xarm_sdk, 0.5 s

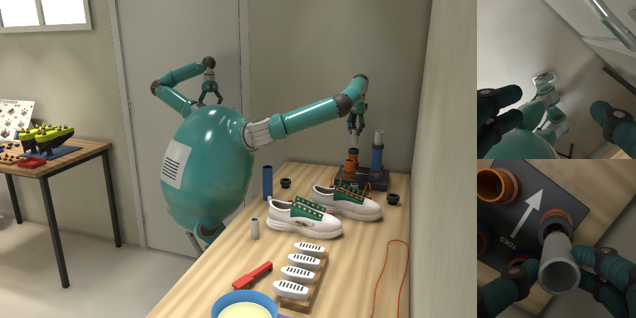R 613 -291 227, -1 1 -100, 39 92 1, 23, tips 0 -20 145, 12 20 147, -12 20 146. L 220 359 308, -1 1 -100, 92 -38 -1, 57, tips 0 37 145, 12 -37 146, -12 -36 146. Base. Camera -881 -1362 710, 56 76 -32, 80 -60 -3
right.set_servo_cartesian([612.9, -290.6, 227.0, 179.7, -0.6, 157.2])
right.set_gripper_position(155)
right.move_thumb(0.0, -20.1, 145.2)
right.move_index(11.5, 20.3, 146.8)
right.move_middle(-11.5, 19.8, 146.4)
left.set_servo_cartesian([220.4, 359.2, 307.7, -179.6, -0.3, 67.6])
left.set_gripper_position(384)
left.move_thumb(0.0, 37.5, 145.3)
left.move_index(11.5, -36.8, 146.4)
left.move_middle(-11.5, -36.4, 146.5)
base.move(0.0, 0.0, 0.0)

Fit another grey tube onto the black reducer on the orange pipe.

right.set_servo_cartesian([609.0, -290.9, 209.8, 178.8, -0.8, 157.2])
right.set_gripper_position(57)
right.move_thumb(0.0, -7.8, 140.9)
right.move_index(11.5, 8.9, 142.9)
right.move_middle(-11.5, 10.6, 143.5)
left.set_servo_cartesian([220.3, 359.3, 307.3, -179.5, -0.3, 67.6])
left.set_gripper_position(388)
left.move_thumb(0.0, 37.8, 145.3)
left.move_index(11.5, -37.1, 146.4)
left.move_middle(-11.5, -36.7, 146.5)
base.move(-0.1, -0.1, 0.0)
